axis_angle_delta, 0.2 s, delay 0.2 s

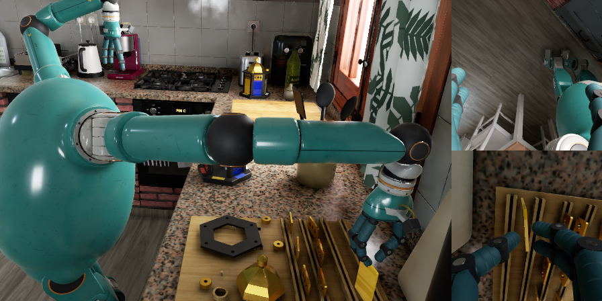R 367 -700 118, -7 3 -100, -89 44 8, 14, tips 0 -16 145, 12 14 147, -12 15 146. L 261 355 326, 0 0 -100, 0 -100 0, 126, tips 0 75 145, 12 -74 147, -12 -74 147. Base. Camera -215 -996 580, 54 74 -40, 81 -58 3

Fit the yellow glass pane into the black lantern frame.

right position: 0.0 0.0 -2.0; rotation: 0.65 -0.43 -0.62 0.3; gripper: 0.4; thumb: 0.0 0.5 0.0; index: 0.0 -0.7 0.0; middle: 0.0 -0.5 0.0
left position: 0.0 0.0 0.0
base: 0.0 0.0 0.0
